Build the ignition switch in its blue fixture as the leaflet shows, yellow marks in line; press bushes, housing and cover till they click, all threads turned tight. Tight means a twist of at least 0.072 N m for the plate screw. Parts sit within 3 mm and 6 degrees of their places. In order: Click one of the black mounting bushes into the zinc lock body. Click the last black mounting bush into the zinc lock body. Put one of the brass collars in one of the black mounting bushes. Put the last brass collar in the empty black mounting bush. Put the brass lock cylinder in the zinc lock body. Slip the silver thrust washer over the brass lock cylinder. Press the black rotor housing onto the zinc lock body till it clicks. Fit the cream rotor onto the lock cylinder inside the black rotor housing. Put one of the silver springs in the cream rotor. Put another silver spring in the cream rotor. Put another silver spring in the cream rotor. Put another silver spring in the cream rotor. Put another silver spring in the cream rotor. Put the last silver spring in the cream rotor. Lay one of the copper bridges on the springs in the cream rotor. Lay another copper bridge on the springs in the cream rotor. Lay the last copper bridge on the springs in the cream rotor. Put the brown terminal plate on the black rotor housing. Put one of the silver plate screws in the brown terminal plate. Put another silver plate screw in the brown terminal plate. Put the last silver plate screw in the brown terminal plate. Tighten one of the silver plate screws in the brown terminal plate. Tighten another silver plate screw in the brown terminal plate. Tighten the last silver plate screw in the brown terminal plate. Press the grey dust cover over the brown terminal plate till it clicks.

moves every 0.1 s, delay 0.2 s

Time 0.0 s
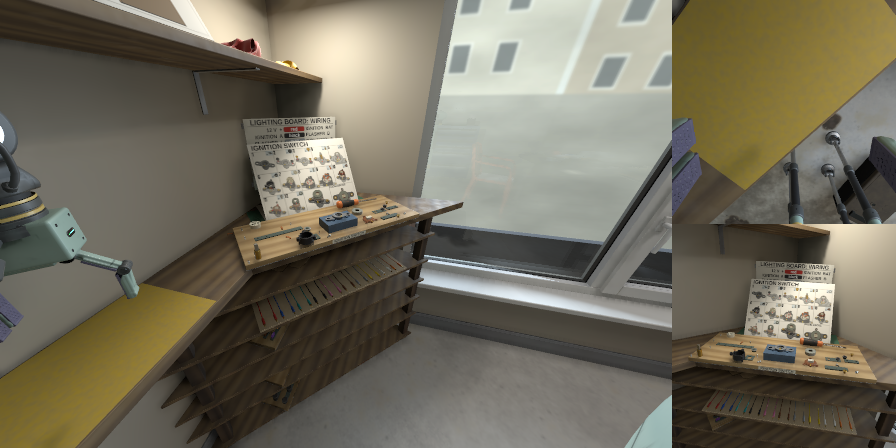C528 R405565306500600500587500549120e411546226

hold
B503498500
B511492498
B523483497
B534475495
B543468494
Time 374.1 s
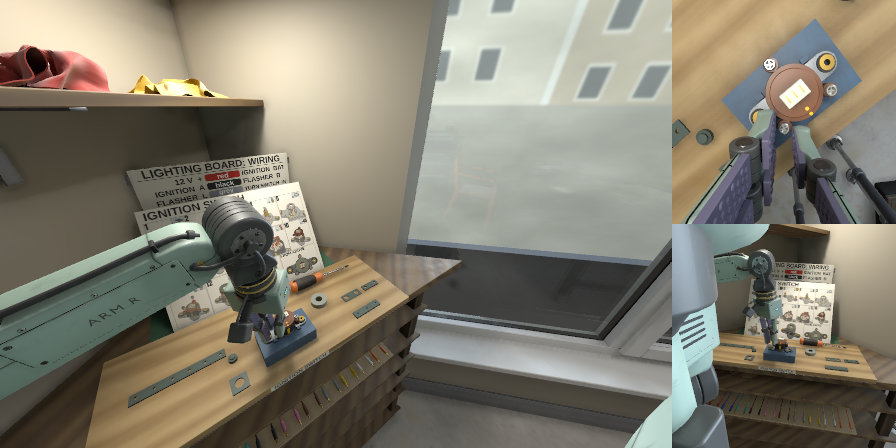C528 R469595321499598517600501500012e406554249

R497500500500526500500
R495500500500545500500
R495500500500549500497e489540505
R496500501500550500500e494523499
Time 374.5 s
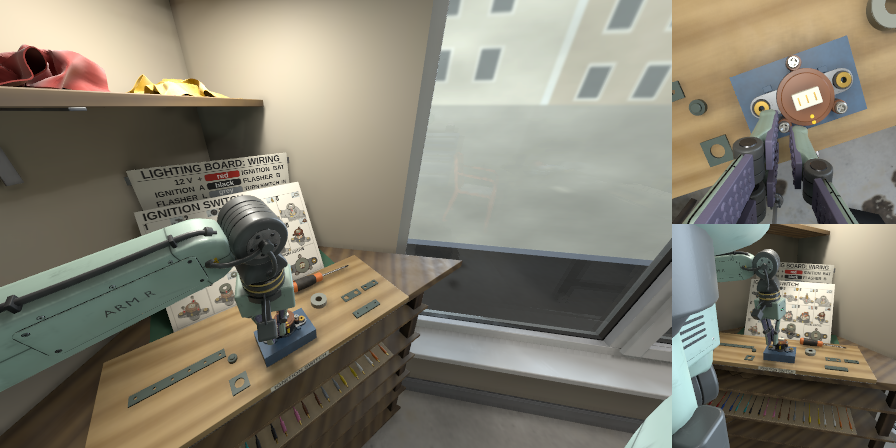C528 R469595321498598517600500510009e405559252

R497500501500543500504e497513498
R500500500500511500500
R502500500500475500500e505478493
R504500499500455501500
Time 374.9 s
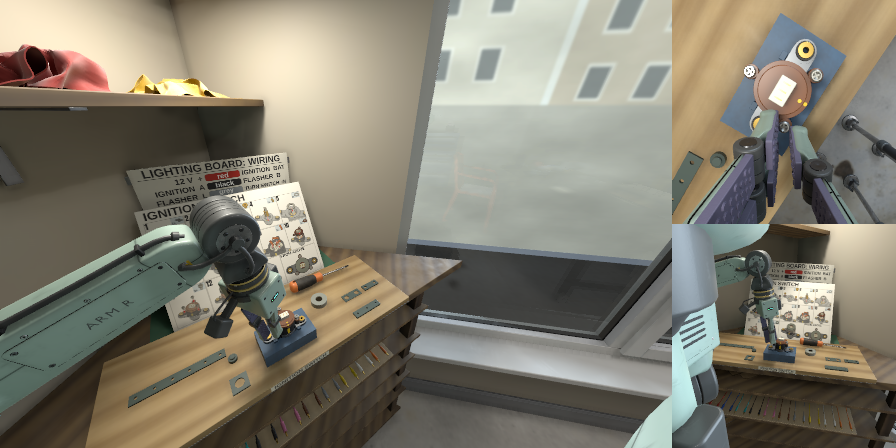C528 R468595321508598515589500454009e403565252

R504500499500450500500e513457490
R505500500500450500500e513464498
R503499501500458500495e509480508
R501500500501490500500
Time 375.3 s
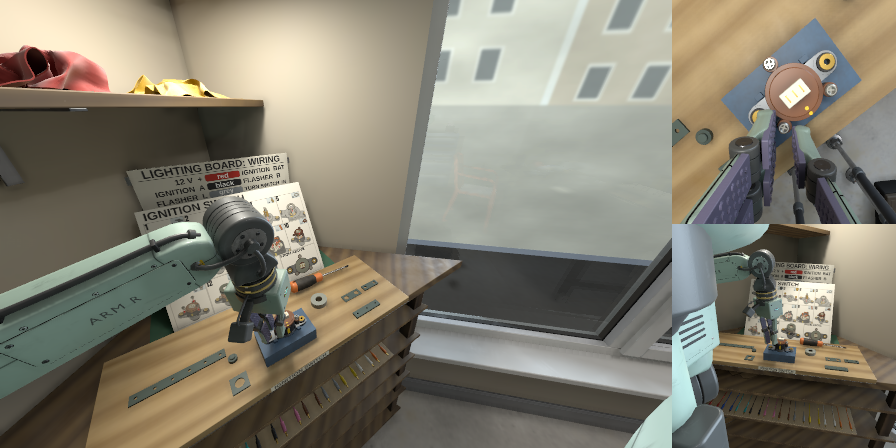C528 R469595321500599517600500500013e406553249

R498500500500525499500
R496500499500545499500
R495500500500549500500
R496500501500550500500e493525500
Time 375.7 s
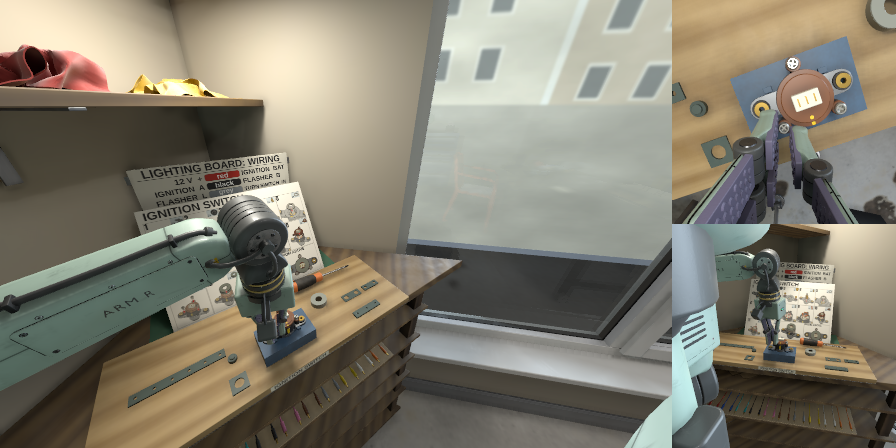C528 R470594321497598517598500518008e407553251

R497500501500543500504e497512498
R499500500500510501500
R502500499500476500500e505478491
R504500499500455500500
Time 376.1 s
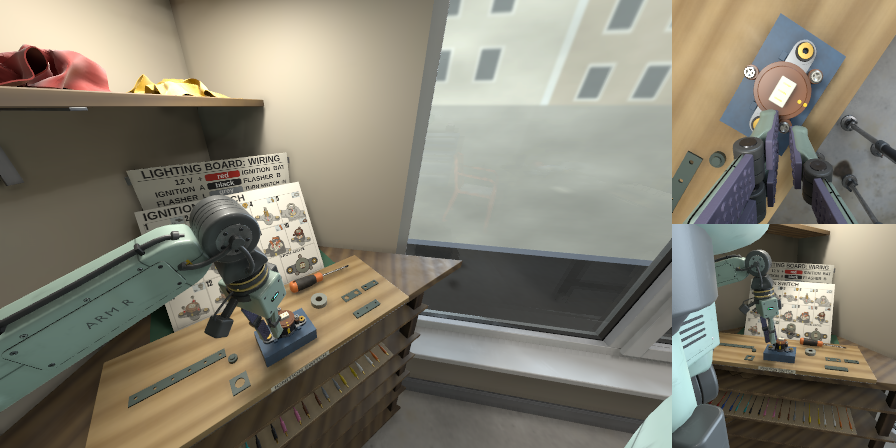C528 R468594321508598515589500454009e403565252

R505500499500451500500
R504500500500451500500e511470502
R503500501500457500495e509479508
R501500500500490500500
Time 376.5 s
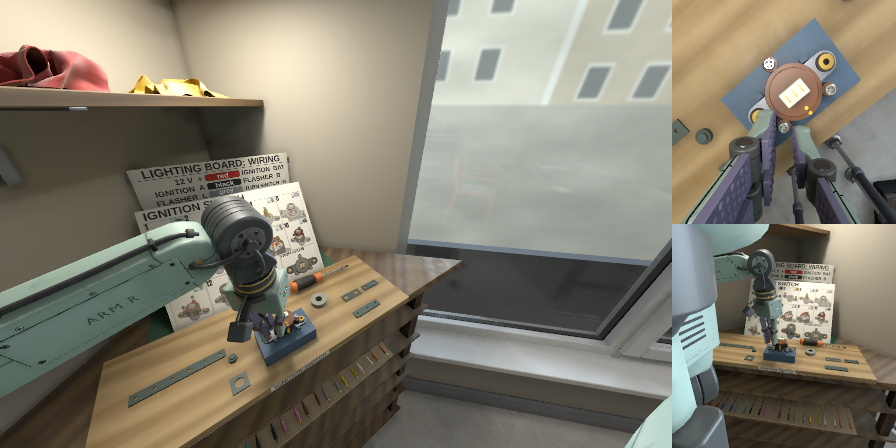C528 R469594321500599517600500500013e406553249

R498500500500525500500
R496500500500545500500
R495500500500549500500e488541505
R496500501500550500500e493525499
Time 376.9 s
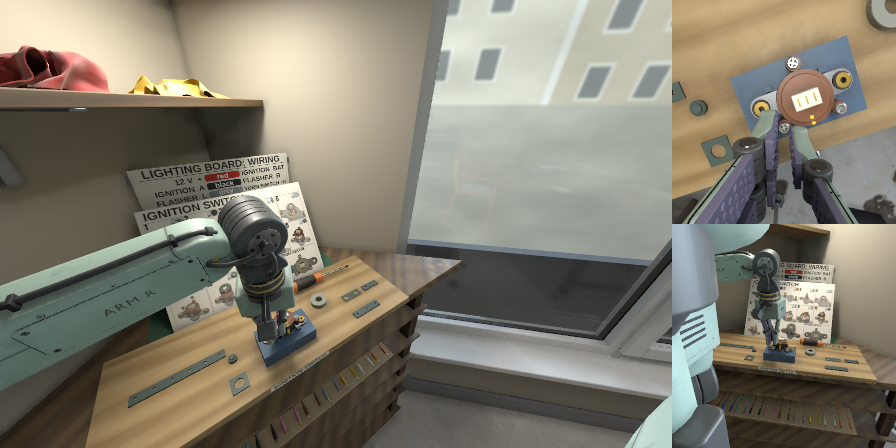C528 R470595321497599517598500518008e407553251

R497500501500544500504e496514497
R499500500500511500500
R502500499500474500500
R504500499500454500500e510462489
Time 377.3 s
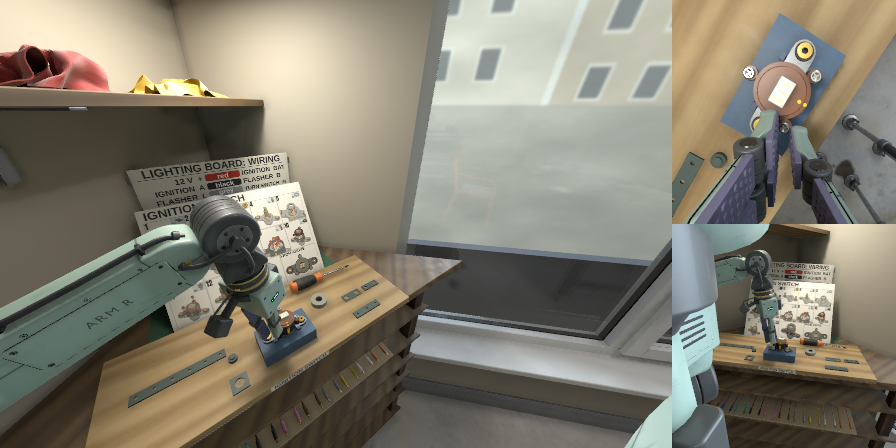C528 R468594321508599515588500453009e403565251

R505500499500451500500e513457490
R504500500500454500500e510472502
R503500501500459500500e508483509
R502500501500475500500
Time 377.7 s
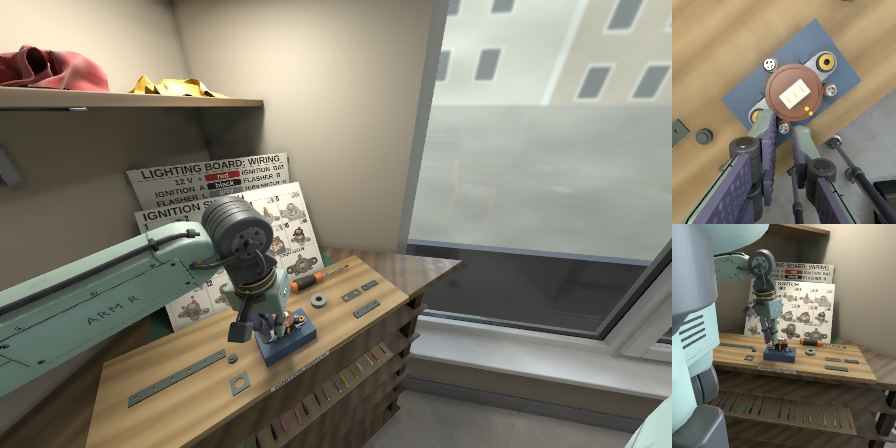C528 R470595321498599517600500509012e408550249

R501500500500490500500
hold
hold
R498500500500517500496
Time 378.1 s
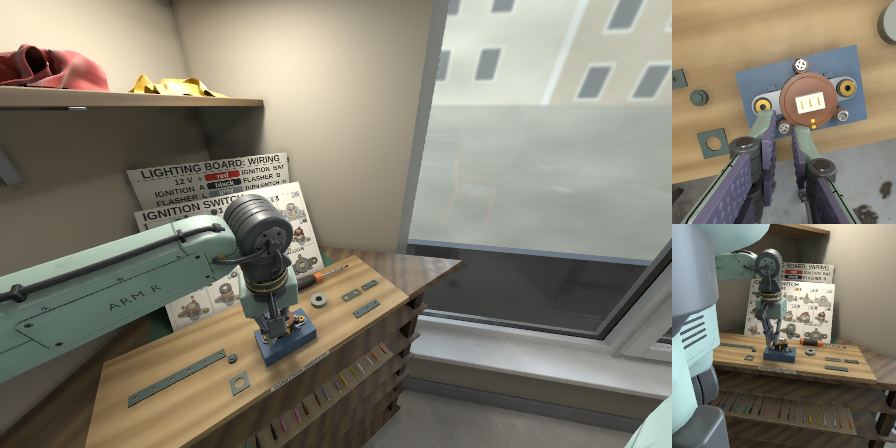C528 R470594321493599516593500538012e409547251

R497500499500534500500
R496500499500544500500
R496500500500547500497e489538505
R496500501500548500500e493528503
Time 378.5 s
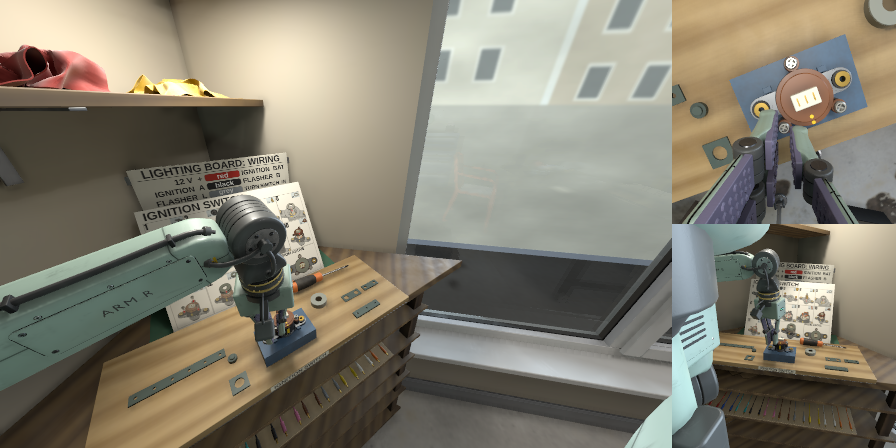C528 R470594321497599517599500516009e406554251

R497500501500543500504e496514498
R500500500500512500500
R502500499500475500500e506474489
R504500499500455500500
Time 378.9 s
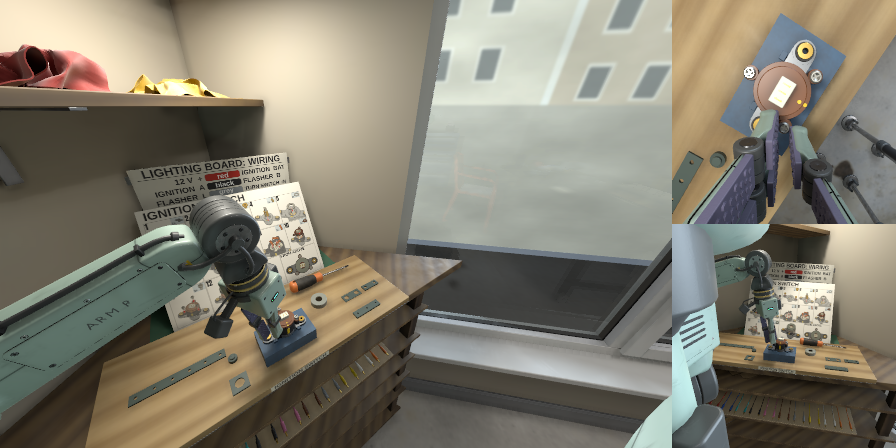C528 R468595321508598515588500453010e403565252

R504500499500450500500
R504500500500451500500e511471503
R503500501500457500495e508484512
R501500501500489500500
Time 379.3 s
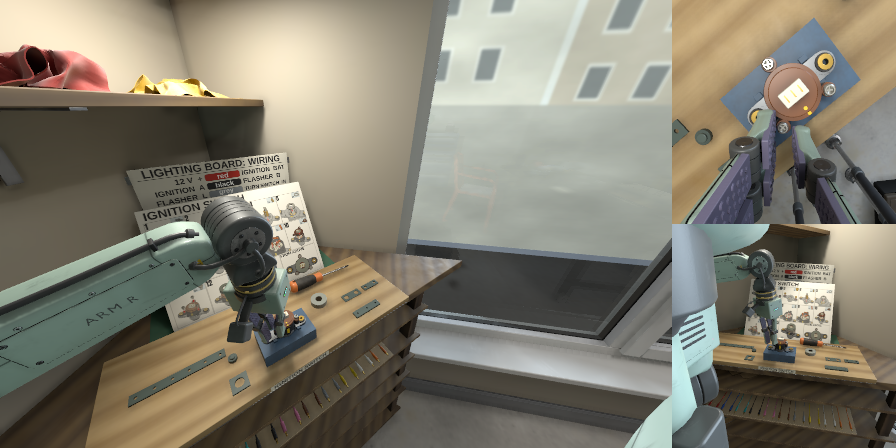C528 R469594321500599517600500500013e406553248

R498500500500524500500
R496500499500545500500
R496500500500549500500e489540506
R496500501500550500500e493525499
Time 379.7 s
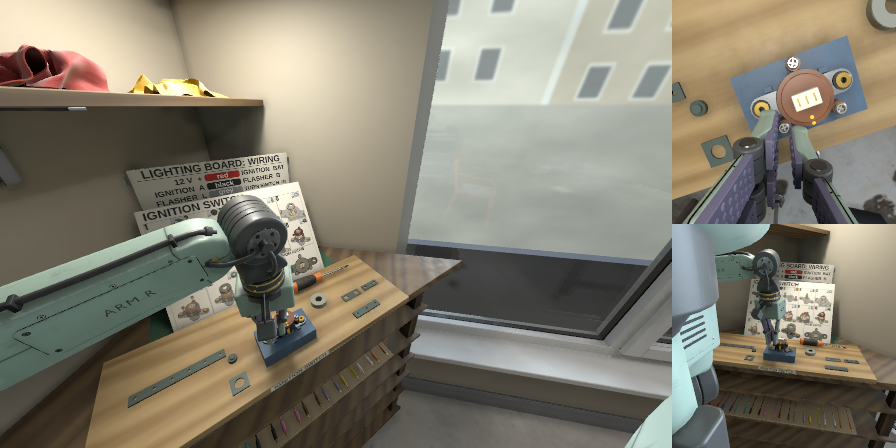C528 R470594321497599517598500518009e406554251

R497500502500544500504e495517499
R499500500500511500500
R502500499500475500500
R504500499500455501500e508463489
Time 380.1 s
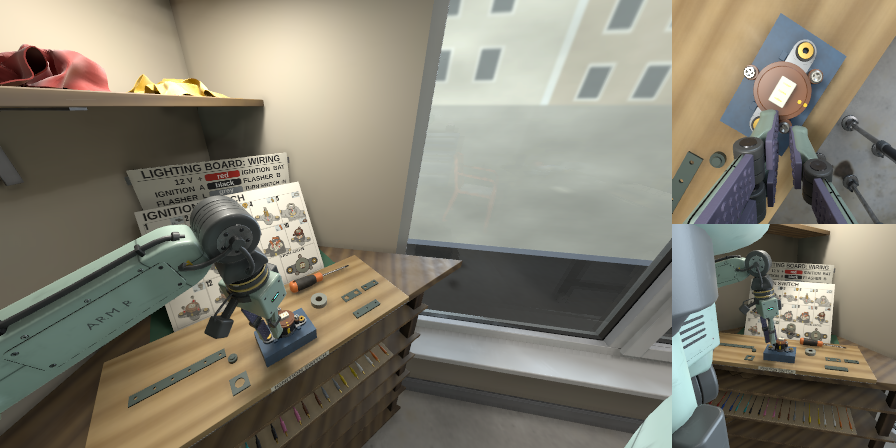C528 R468595321508598515589500454010e403566252

R505499499500451500500e513457490
R504500500500450500500e513463498
R504500501500457500496e508480508
R501500501500489500500e498506509
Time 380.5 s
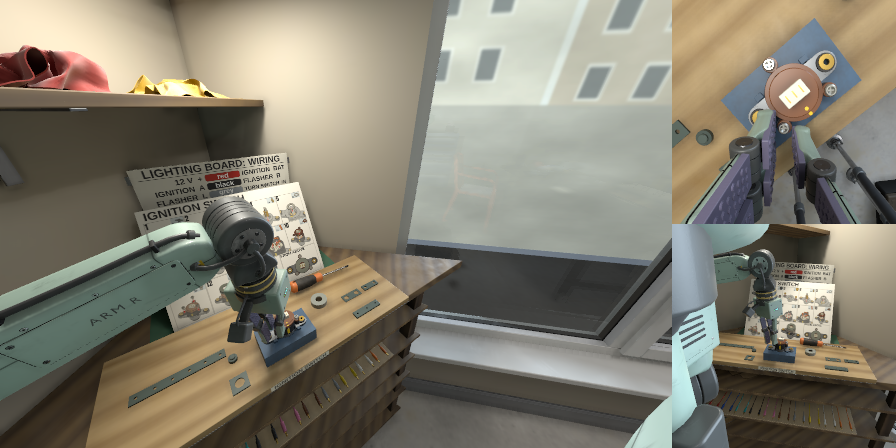C528 R469595321500599517600500499012e406554249

R498500500500525499500
R495500499500545499497
R495500500500550500500e488538502
R496500501500550500500e494520497
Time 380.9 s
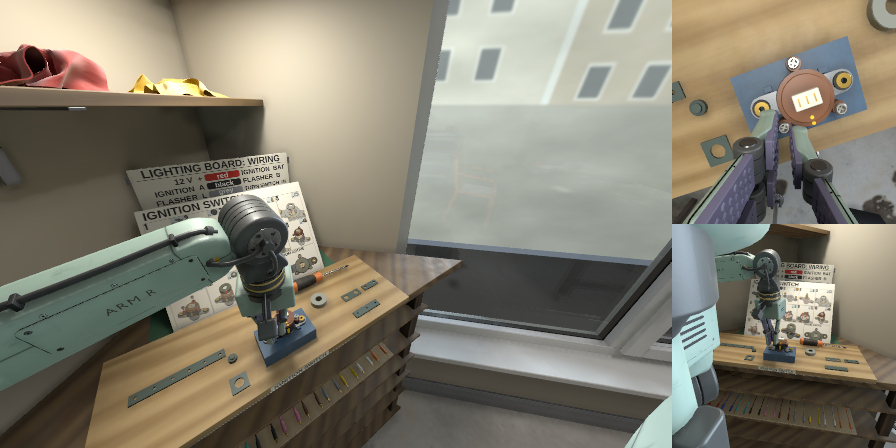C528 R470594321497599517598500519009e406554252

R497500501500544500504e496514498
R499500500501511500500
R502500499500475500500
R504500499500455501500e509463490
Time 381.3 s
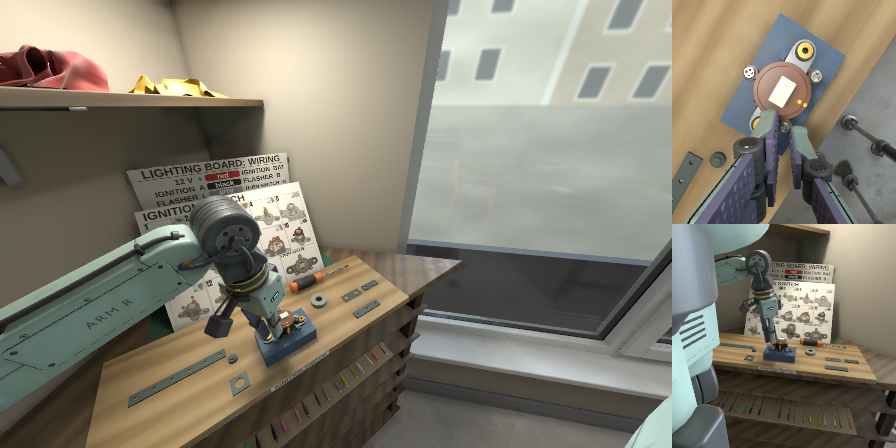C528 R468595321508599515589499454010e403565252

R505500499500451501500e513457492
R505500500500450500500e513463499
R504499501500457499496e509480508
R501500501500489499500e498506508
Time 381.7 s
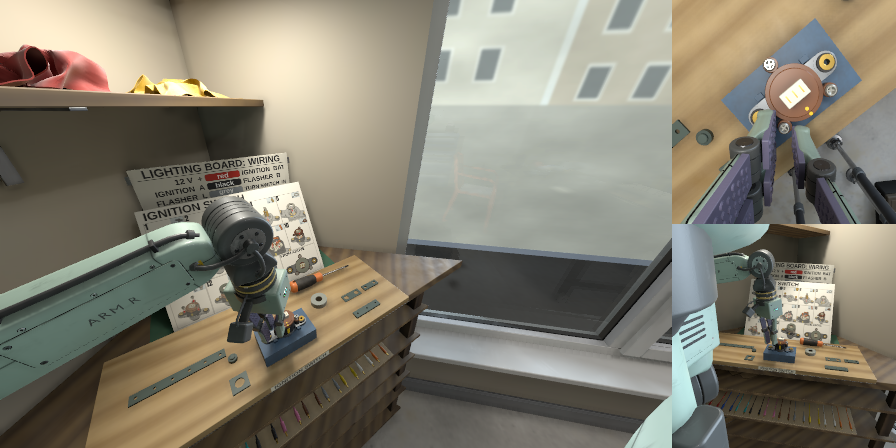C528 R469595321499599517600501500012e406554249

R497500500500525500500
R495500499500545500500
R496500500500549500500e489537503
R496500501500550500497e494522498
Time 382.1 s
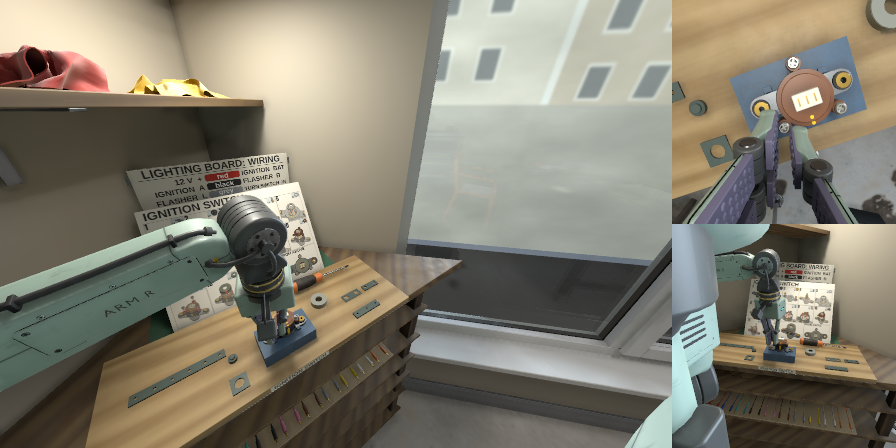C528 R470595321497599517598500518009e406554251

R497500502500544500504e496515499
R499500500500511500500
R502500499500475500500
R504500498500454501500
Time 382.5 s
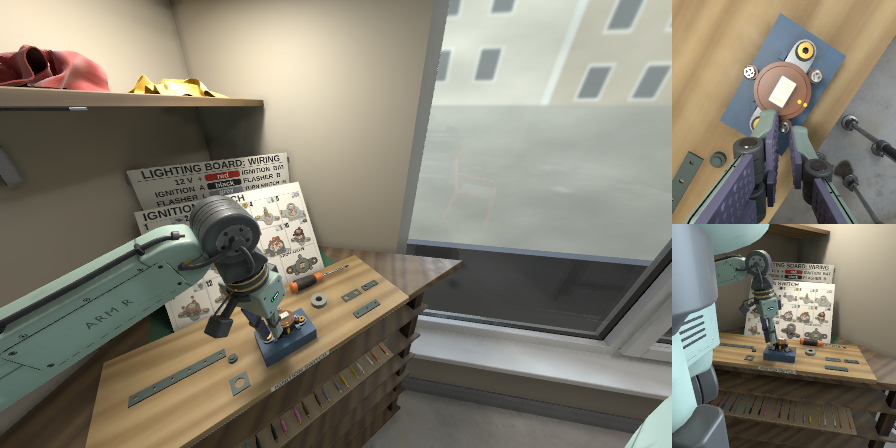C528 R468595321508599515589500454010e403565252

R505500499500451501500e512458491
R505500500500451500500e513463498
R503500501501457500495e509479507
R501500501501490500500
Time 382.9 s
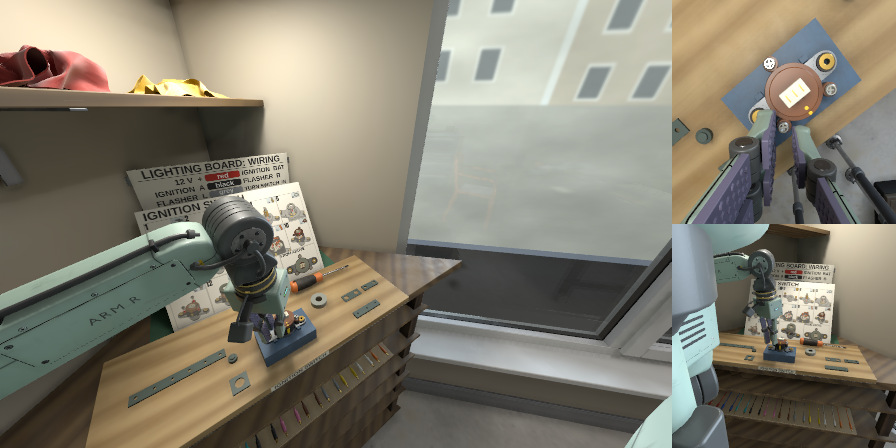C528 R469595321500599517600500500013e406554249

R498500500500525499500
R496500499500545499500
R495500500500549500500e489540505
R496500501500550500500e494524500
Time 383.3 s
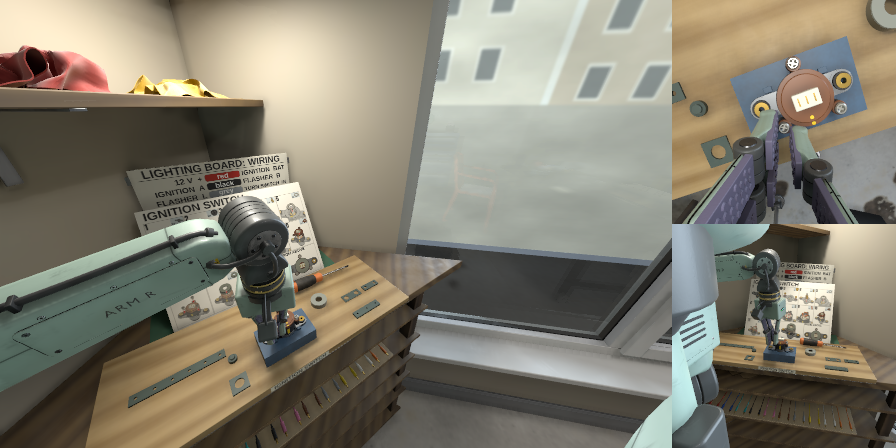C528 R470595321497598517598500518008e407554251

R497500501500544500504e497514499
R499500500500511500500
R502500499500475501500
R504500499500454501500e510461489
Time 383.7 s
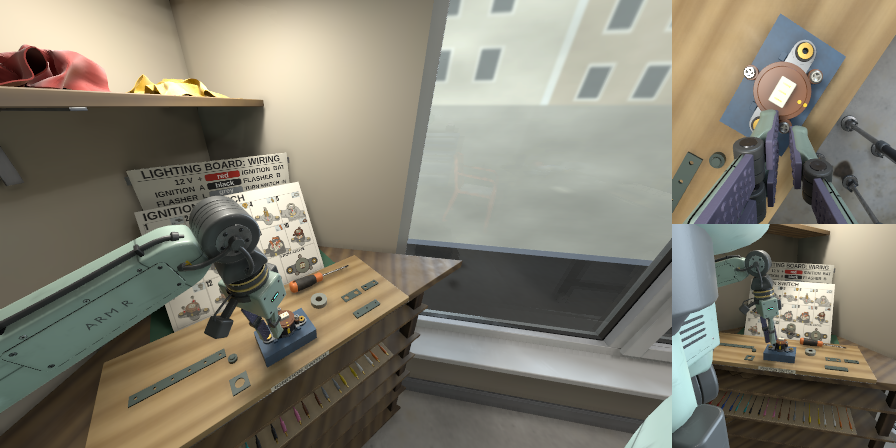C528 R468595321509598515589500454008e403565251

R505500499500451500500e513457490
R504500500500451500500e510471502
R503499501500458500496e508482509
R501500501500490500500
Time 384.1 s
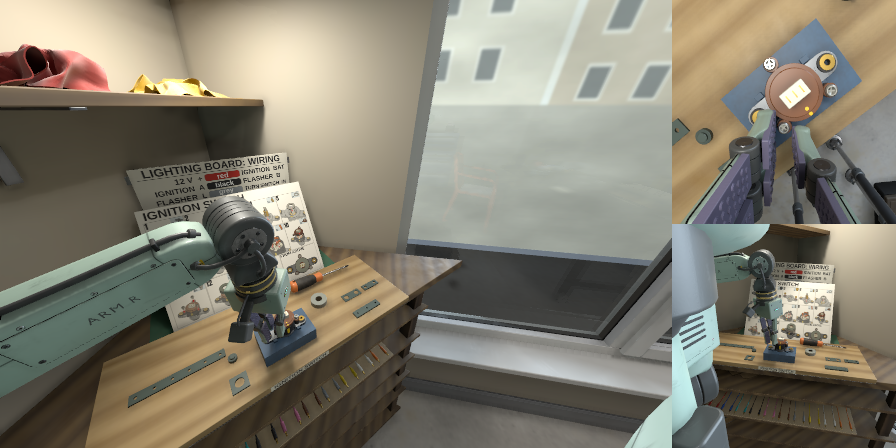C528 R469595321500599517600500500012e407553248

R498500499500525500500
R496500499500545499500
R495500500500549499497e488541504
R496500501500549500500e493524499
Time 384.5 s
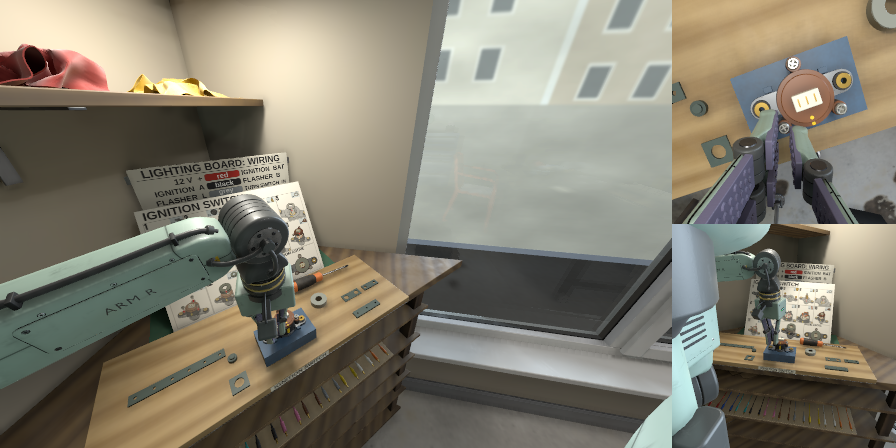C528 R470594321496599517598501518009e407553251

R497500501500543500504e497512498
R499500500500511500500
R502500499500475500500
R504500499500455501500e509463490
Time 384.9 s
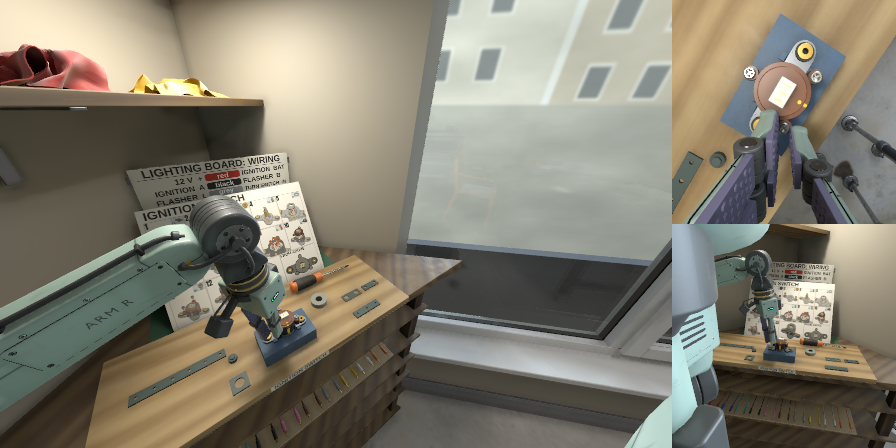C528 R468594321508598515589500454009e403565251

R505500499500451501500e513456491
R504500500500454500500e510472502
R503500500500459500500e508483508
R502500501500474499500
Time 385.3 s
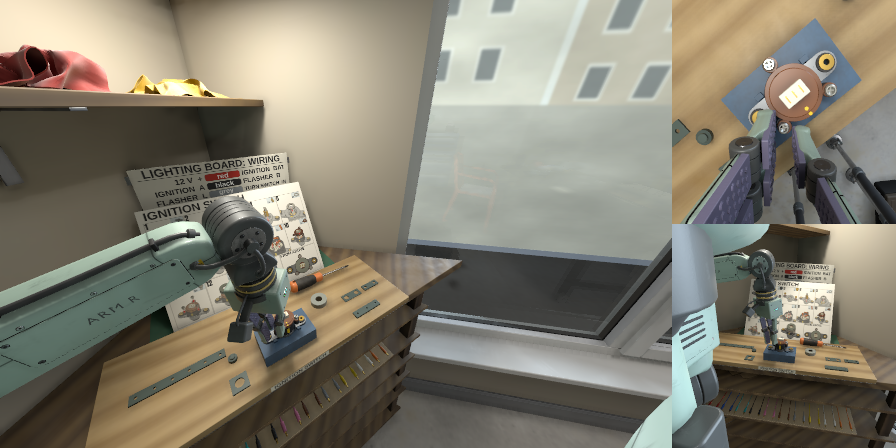C528 R469595321500599517600500500013e407553248

hold
hold
R500500500500500500500
hold
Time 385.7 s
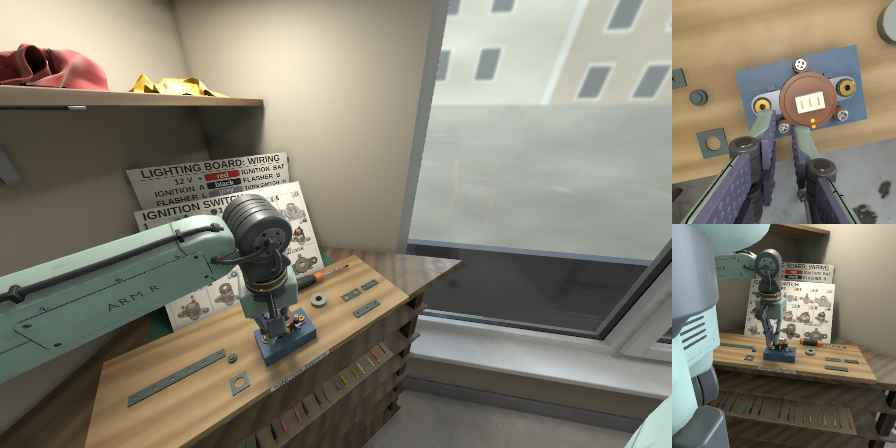C528 R470594321494599516593500538013e409547250

hold
R499500500500517500495
R497500499500534500500
R496500499500544500500
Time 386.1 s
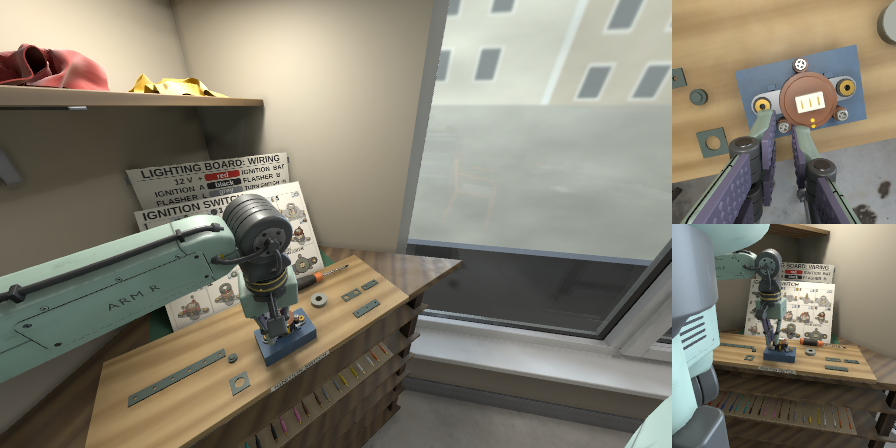C528 R470594321494599516593500536013e408549251

R496500500500547500500e489537505
R496500501500548500500e493528503
R497500502500542500504e496514499
R499500501500511500500e501492493
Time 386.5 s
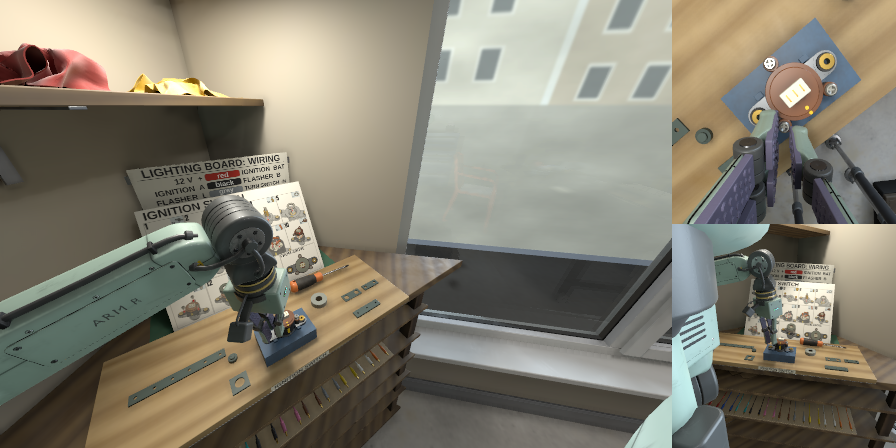C528 R469594321503599517599500483008e404562252

R502500499500476500500
R504500498500454501500
R505500499500450500500e513458491
R504500500500450500500e512468501
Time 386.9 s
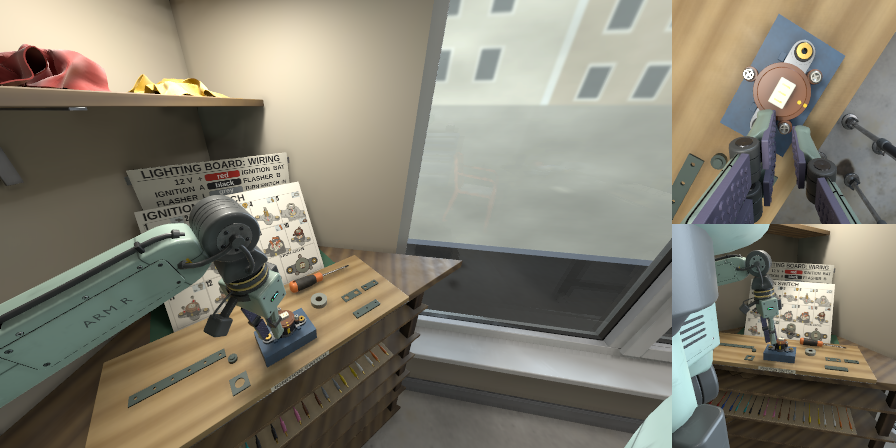C528 R469594321505599516596500473013e405557249

R503500501501456500495e507486511
R501500501501490500500
R498500500500526500500
R496500499500545500500
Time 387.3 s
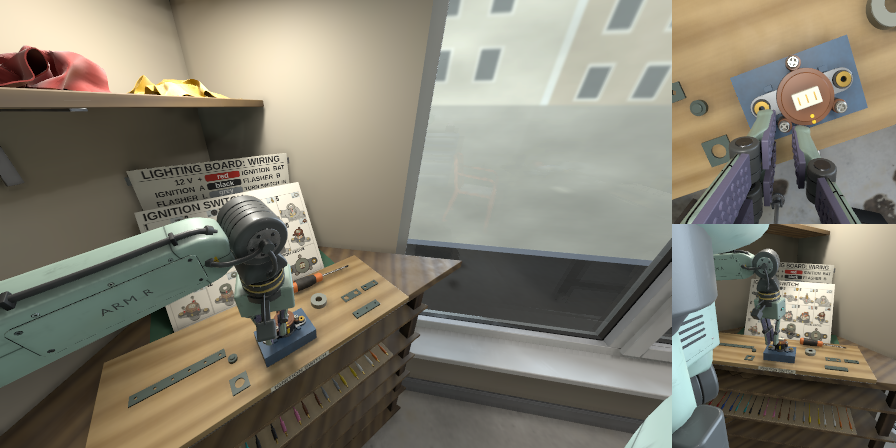C528 R470595321494598516595500532013e408549250

R496500500500548500500e489538504
R496500501500550500500e493525499
R497500501500544500504e496518500
R499500500500510500500
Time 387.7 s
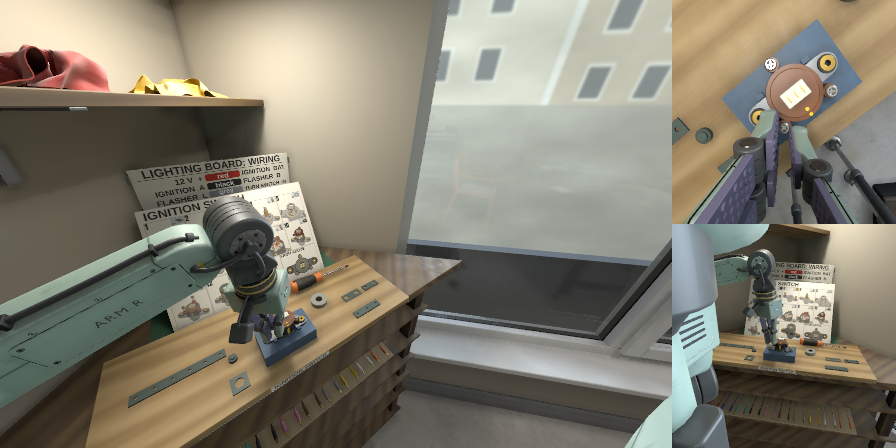C528 R469595321503598517599500484008e404562252

R502500499500475500500e505478492
R504499499500455501500
R504500499500451500500
R504500500500451500500
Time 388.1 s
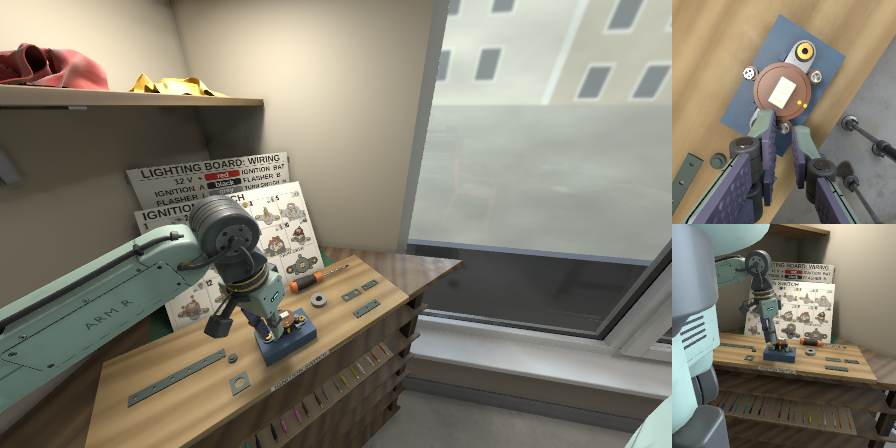C528 R469594321506598516594500466012e404563251

R504500501500457499496e509479507
R502499500500489500500e498506509
R498501500500526499500
R495500500500545499500
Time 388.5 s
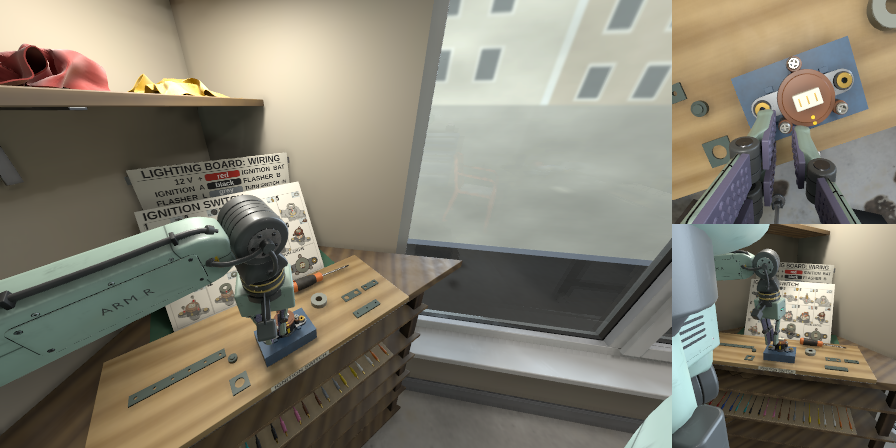C528 R470594321494598516595500532012e408548250

R495500500500550500500e489537503
R496501501500550500497e494521498
R497501501500543500504e497514499
R499500501500510500500
